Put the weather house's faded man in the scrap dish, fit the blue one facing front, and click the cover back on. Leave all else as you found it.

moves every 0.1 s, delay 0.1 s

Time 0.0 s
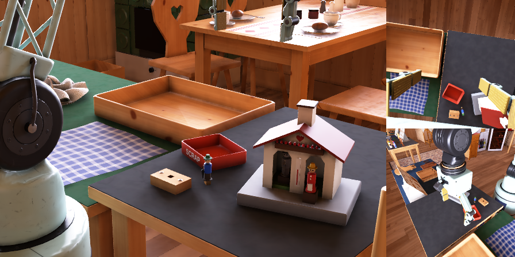C520 R532570594500600500573500431176e466425517

hold
B500503496
B500511485
B500522471
B499533457
B498543445
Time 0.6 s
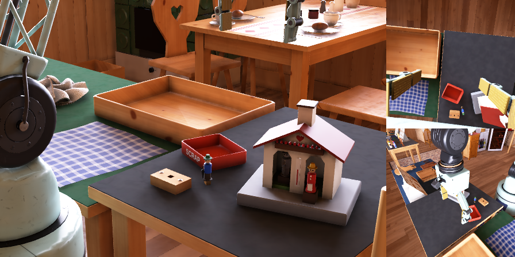C520 R535570592500600500569500427176e465425518

B496550436
B493554430
B491555427
B488554428
B485551432
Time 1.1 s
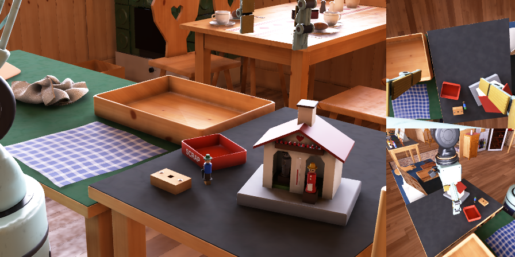C520 R542570577499600501548501412176e457425523

B484545438
B484537447
B487527459
B491518473
B496508488
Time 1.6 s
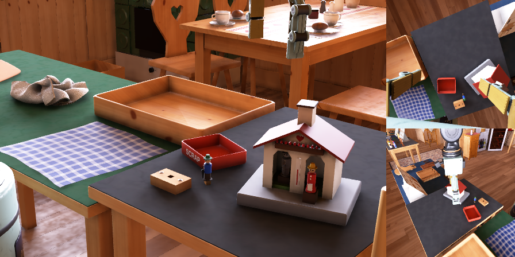C520 R541570560500600501529501404176e445425526

hold
hold
hold
hold
hold
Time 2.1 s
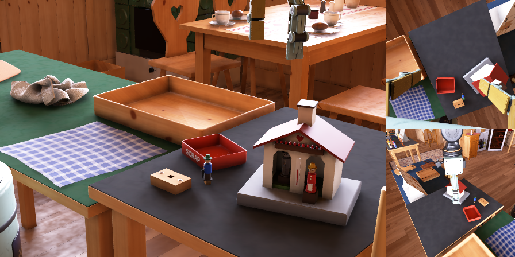C520 R541570560500600500529500404176e444425526

R500500497500499500460
R501500493500496500460
R503500483500492500460
R505501473500488500460
R506501465500484500460
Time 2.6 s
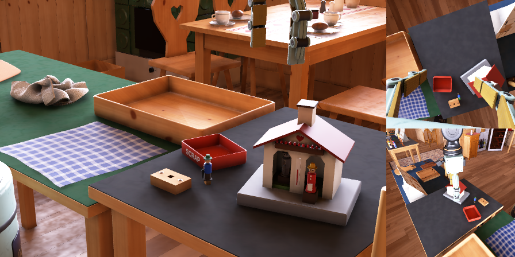C520 R542570553500600500540500408136e444425524

R507500461500482500460
R507500460499481500460
R507501459499481500460
R507501460499482499460
R507501459498482499470
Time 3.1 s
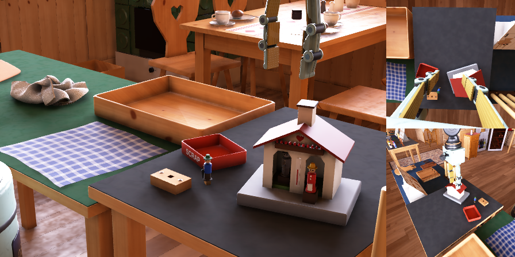C520 R545570531500600502569502428064e446424515

R507501460498481500500
R508501460498482500500
R507501463498484499500
R505500470498486499500
R503500480498490500500
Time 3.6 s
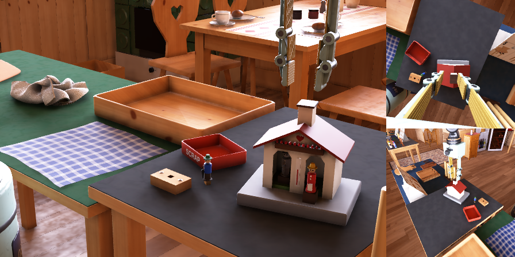C520 R549570511500600502589501454049e447425507

R502500489498495500500
hold
hold
hold
hold
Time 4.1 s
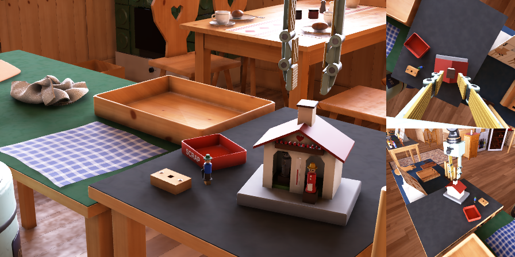C520 R549570508500600500591500458049e448425506

hold
R500503500
R500507500
R501515499
R501521499
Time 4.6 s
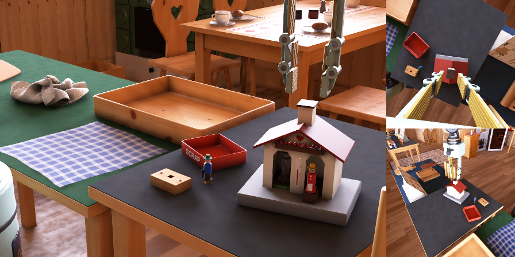C520 R549574508500600500591500458049e450426507

R501523500
R500520500
R500514500
R500508500
hold
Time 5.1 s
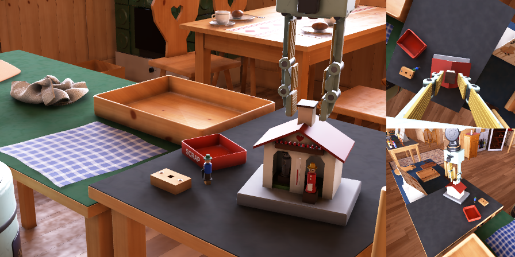C520 R549583508500600500591500458049e455428507

hold
R500500500
R500500500500500500460
R500500500500500500460
R500500500500500500460
R500500500500500500460
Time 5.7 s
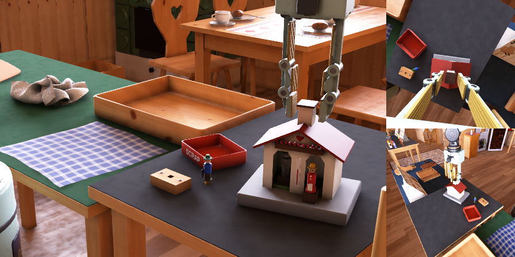C520 R549583508500600500591500458042e455428507

R501500500500500500469
hold
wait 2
R501497499
R501493499
R500486500
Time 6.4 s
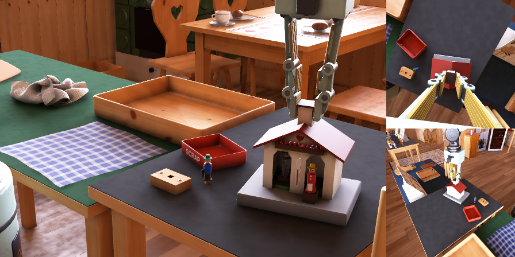C520 R549582508500600500591500458030e454428507

R500481501
R500469501
R502460503
R506458513
R511465525
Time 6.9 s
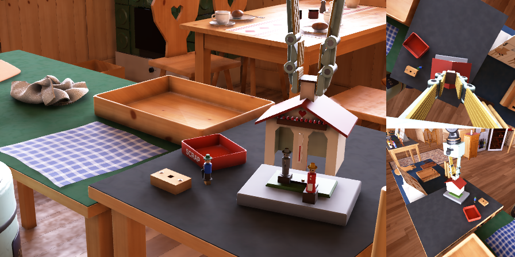C520 R550569508500600500591500458030e447425507

R517484537
R520501544
R521516546
R519523543
R517532537
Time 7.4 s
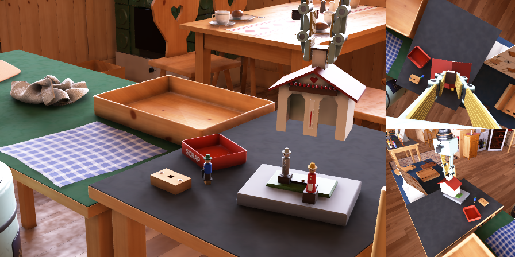C520 R558562527498600498591501458030e453428515

R514539530
R509542521
R505541512
R502532506
R501521502
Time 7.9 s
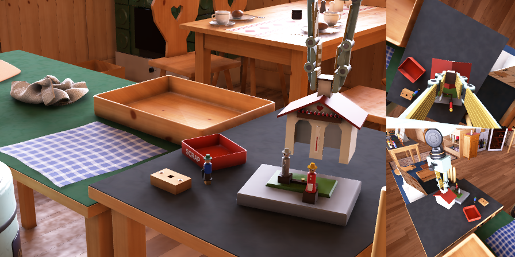C520 R565582541499600499591501458030e467436522

R500512500
R500508500
R499503500
hold
hold
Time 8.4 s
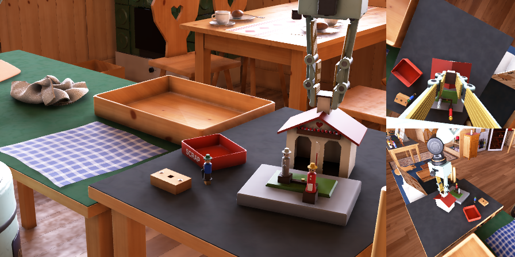C520 R565589542500600500591500458030e470437523

hold
R500501500500500500518
hold
hold
hold
hold
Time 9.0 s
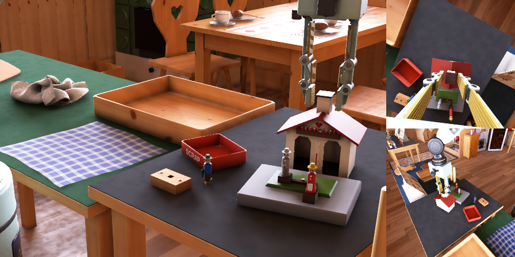C520 R565589542500600500591500458048e470438523

hold
R500496500
R500491499
R496482494
R491476487
R482482474
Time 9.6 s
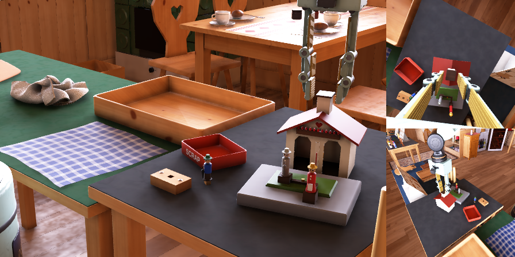C520 R563582539500600500591500458049e465434521

R475495464
R472507458
R471512458
R471515458
R472517460
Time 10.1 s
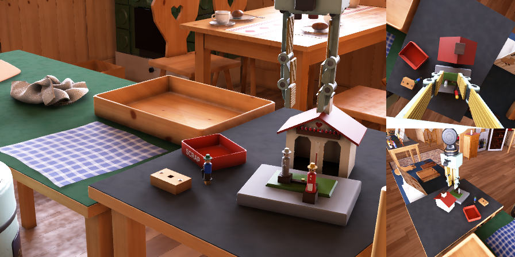C520 R548585518501600501591500458049e455428511

R479522470
R487525481
R494521491
R498512497
R500505500
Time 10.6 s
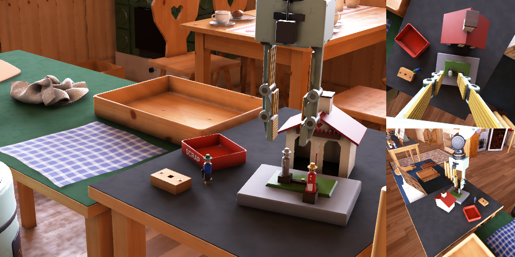C520 R541595509500600501591500458049e456429507

hold
R500500500
hold
hold
R500502500
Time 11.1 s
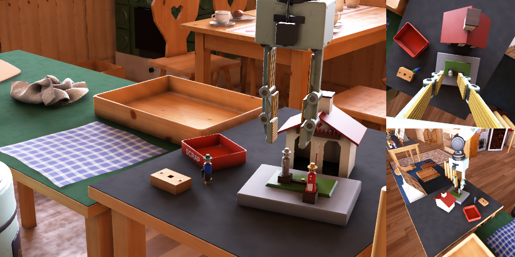C520 R541596509500600500591500458049e457429507

R500506500
R500513500
R500519500
R500521500
R500519500
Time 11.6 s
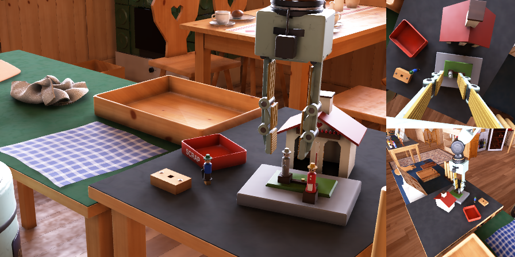C520 R541602509499600500591501458049e461431507

R500513500
R500506500
R499502500
hold
hold
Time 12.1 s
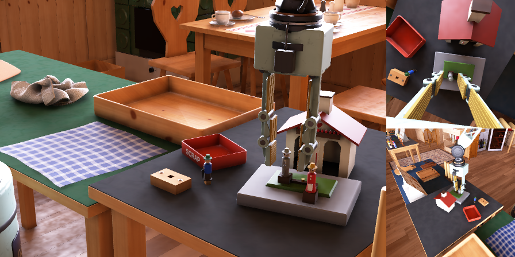C520 R541608509500600500591500458049e465433507

R500499500500500500460
R500500500500500500460
R500500500500500500460
R500500500500500500466
hold
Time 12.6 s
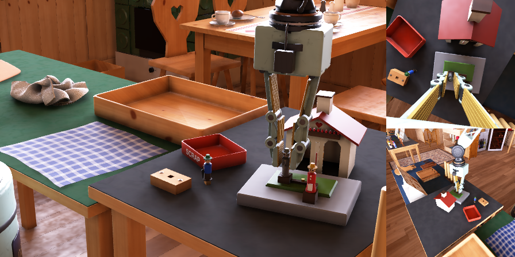C520 R541607509500600500591500458015e465433507

hold
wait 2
R500497500
R500492501
R497484504
R493479510
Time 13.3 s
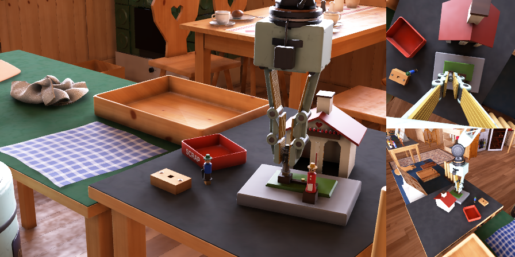C520 R541605509500600500591500458015e463433507

R483483523
R474492536
R470498543
R469499544
R469499544
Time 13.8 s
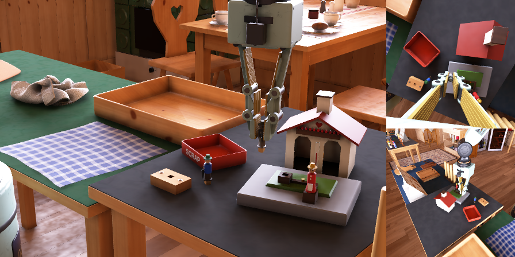C520 R530599526501600498591498458015e452427514

R468500544
R468500544
R470502543
R475508535
R481515526
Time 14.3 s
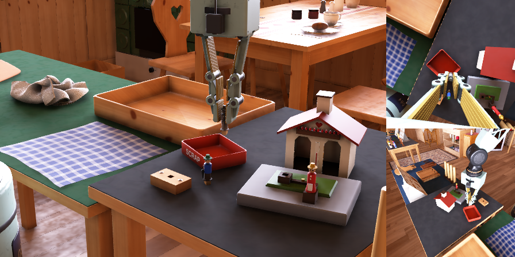C520 R513599549501600498591498458015e442424525

R490516514
R497510505
R500505501
R500502500
hold
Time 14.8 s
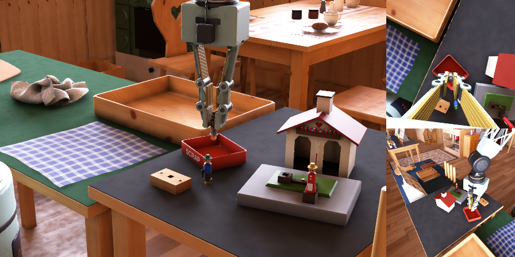C520 R510605555499600500591500458015e444425529

hold
hold
R500502500
R500506500
R500513500
R500518500
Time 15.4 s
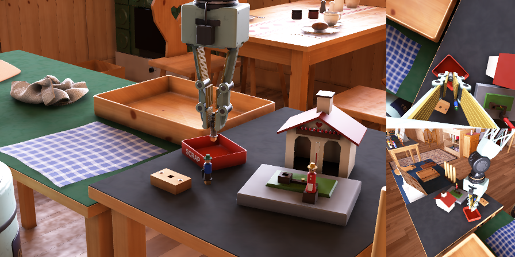C520 R510606554500600500591500458015e445426529

R500518500
R500514500
R500509500
R500505500
R500502500
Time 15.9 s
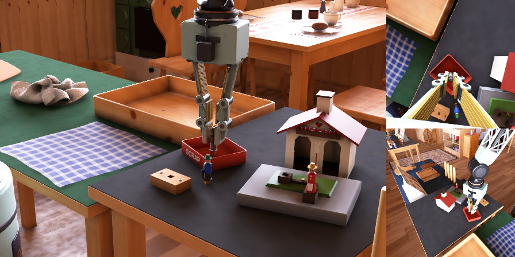C520 R510615554500600500591500458015e452429532

hold
hold
R500500500500500500533
hold
hold
hold
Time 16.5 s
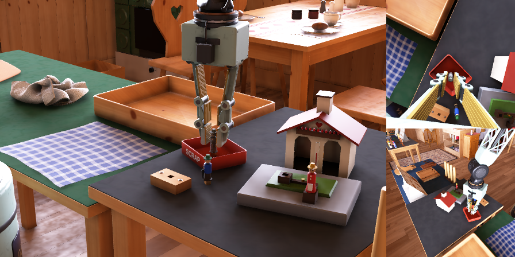C520 R510615554500600500591500458029e452429532

hold
hold
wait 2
R500497500
R500493499
R499483494500502500500
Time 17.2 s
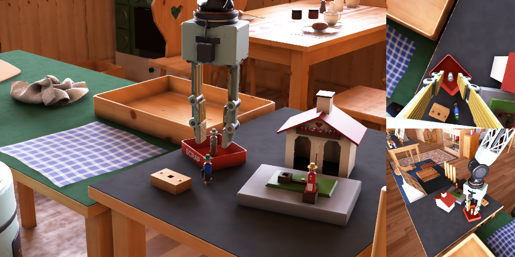C520 R510613554500600500591500458048e451429532

R498475487500506500500
R497474476500511500500
R497480467500515500500
R496485461500517500500
R495488460499518501500
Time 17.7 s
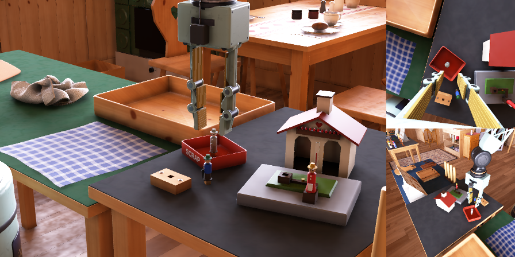C520 R508602543501600501581500442048e441423523

R495490461498518501500
R496493463498517501500
R496504470498514500500
R498515480498509500500
R499515490498504500500
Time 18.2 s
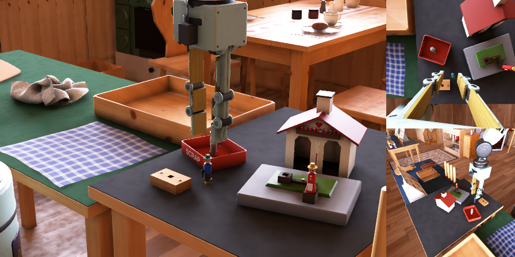C520 R506602524500600502560501420048e437421513

R500510496
R500505500498500500500
hold
hold
hold
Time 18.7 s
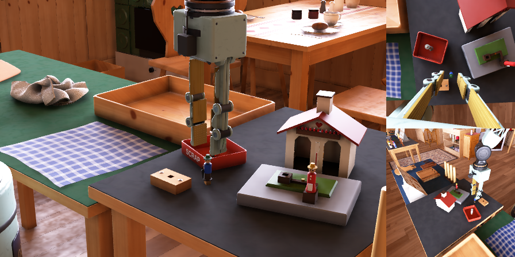C520 R506604523500600500559500419048e440422513

hold
R499500500500501500500
R500500500500503500500
R500501499500506500500
R500502498500508500500
R499504498500512500500
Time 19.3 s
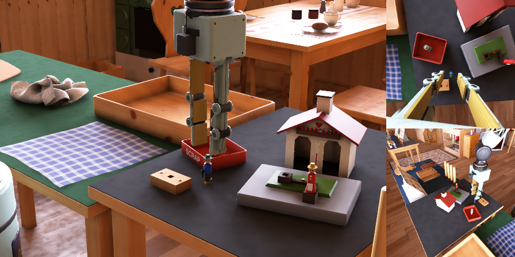C520 R505604522500600500555500417048e440422513

R499506498500514500500
R500511498500512500500
R500515499500508500500
R500519500500504500500
R500519500
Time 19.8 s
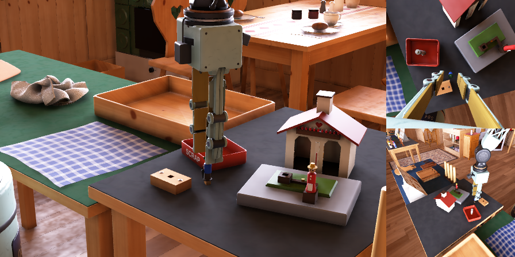C520 R505609521500600500537500407048e444424513

R500514500
R500508500
hold
hold
R500500500
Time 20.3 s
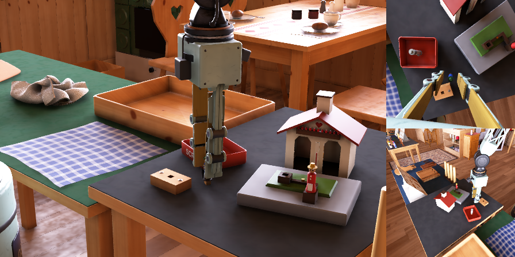C520 R505616521500600500536500407048e451426514

R500500500500500500460
R500500500500500500460
R500500500500500500460
R500500500500500500463
hold
hold
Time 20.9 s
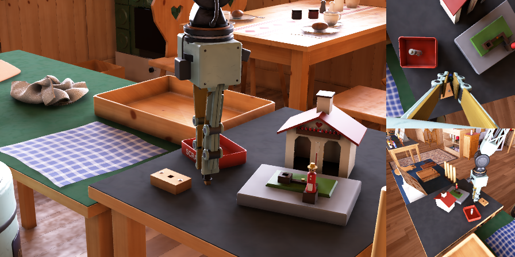C520 R505616521500600500536500407015e451426514

hold
hold
R500497500
R501492500
R504480499500498500500
R509471497500495500500
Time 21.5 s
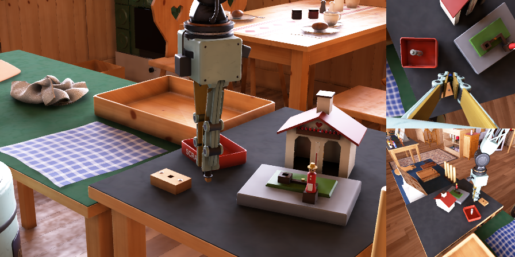C520 R506613521500600500536500407015e449426514

R521471492500486501500
R536477488500478501500
R546485484500473501500
R549489483499471500500
R550492483499471498500
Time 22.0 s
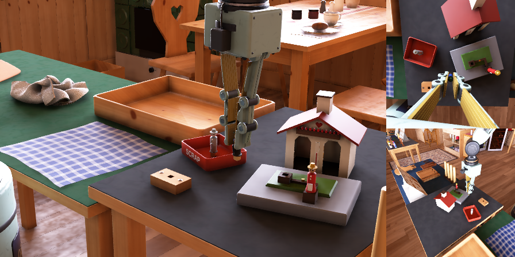C520 R522600516498600501567502426015e446424510

R546494484499472498500
R536501487499478498500
R524508492499485498500
R512510496499492498500
R505508498
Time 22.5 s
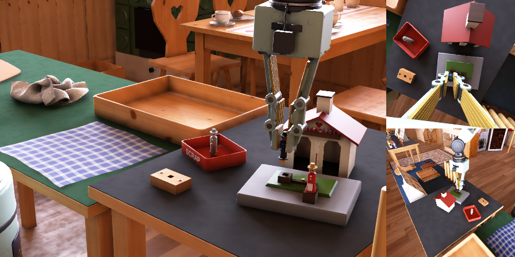C520 R541600509498600501591502458015e459430507

R501505499
hold
hold
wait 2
R500503500
R500505500
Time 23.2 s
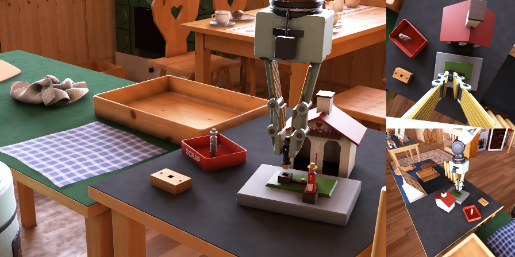C520 R541602509500600500591500458015e461431507

R500508500
R500509500
R500509500
R500508500
R500507500500500499500
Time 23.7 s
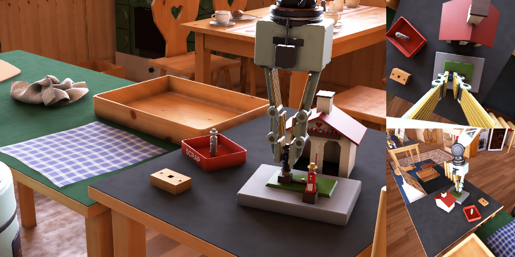C520 R541606509499600500591501458015e464433507

R500505500
hold
hold
R500501500500500500533
hold
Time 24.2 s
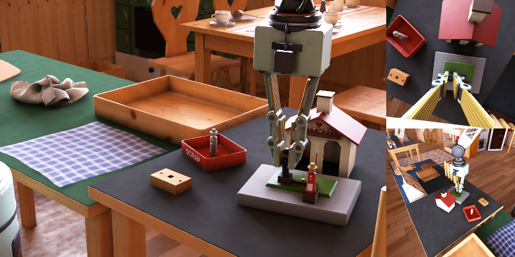C520 R541607509500600500591500458015e465433507

hold
hold
hold
hold
hold
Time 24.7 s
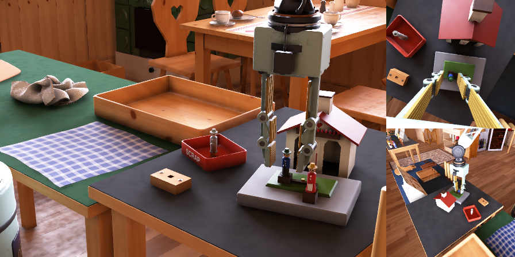C520 R541608509500600500591500458048e464433507

hold
R500497500
R501493500
R502483502
R504474506
R508467514
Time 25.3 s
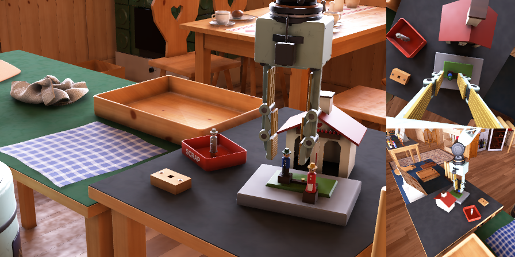C520 R542602509500600500591500458048e462432507

R515465522
R520468529
R523474533
R525478536
R525478536
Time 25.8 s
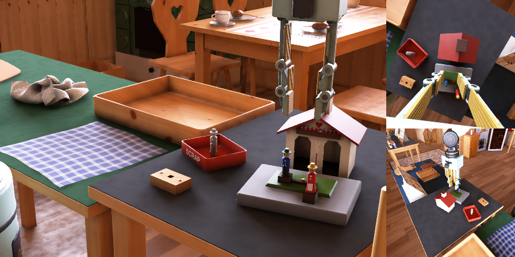C520 R551585523500600499591500458048e457429513

R525478536
R524480535501500500500
R520488529
R515498522
R508505512
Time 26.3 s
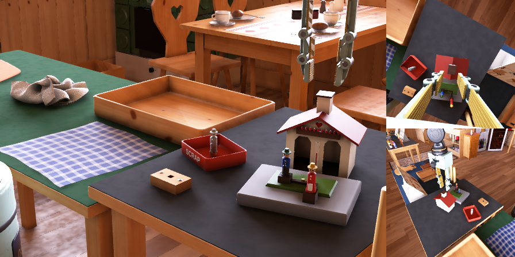C520 R564576541499600499591500458048e464434522

R502506504
R500504500
hold
hold
hold
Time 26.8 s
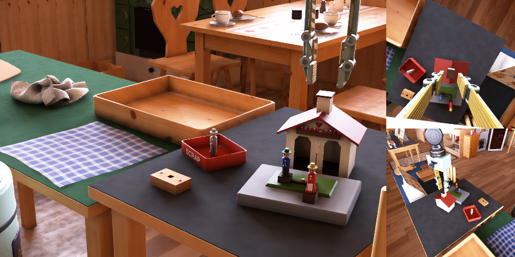C520 R565578542500600500591500458048e465434522

hold
R500503500
R500506500
R501513500
R501519500
R501522500
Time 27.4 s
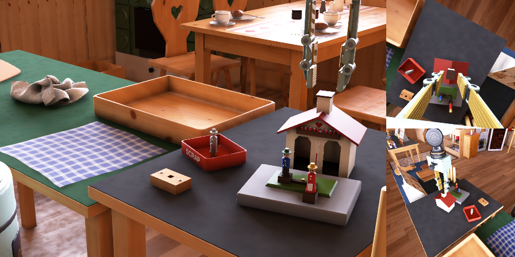C520 R565580542500600500591500458048e466435522

R500519500
R500513500
R500507500
hold
hold
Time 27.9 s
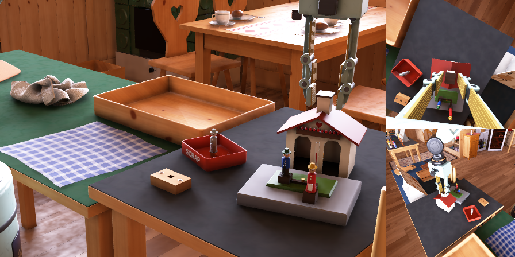C520 R565589542500600500591500458048e470438523

hold
R500500500500500500460
R500500500500500500460
R500500500500500500460
R500500500500500500460
